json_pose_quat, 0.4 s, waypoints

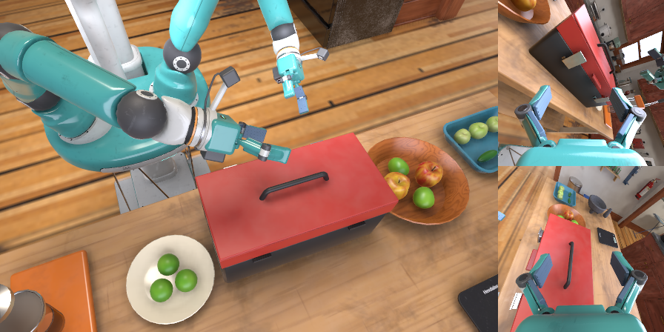R 560 255 1198, 25 86 -44, 87 0 50, 96. L 359 421 1043, 93 -25 -26, 9 -54 83, 96. Camera 877 75 1669, -52 21 -83, 37 93 0
{"right": {"position": [0.560, 0.255, 1.198], "rotation": [0.183, -0.501, -0.683, -0.499], "gripper": 0.096}, "left": {"position": [0.359, 0.421, 1.043], "rotation": [0.369, 0.733, 0.303, 0.484], "gripper": 0.096}}

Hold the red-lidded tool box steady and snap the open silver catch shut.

{"done": true}
